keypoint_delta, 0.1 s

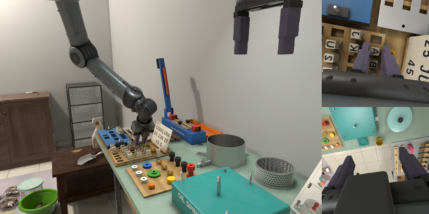R 190 -4 452, 0 100 0, 43 0 -90, 94. L -108 408 1032, -21 87 45, 91 0 42, 27. Base. Camera 455, 0 23 97, 100 2 0

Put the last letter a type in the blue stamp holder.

R500500500 L500500501485501492515500506 B500500500
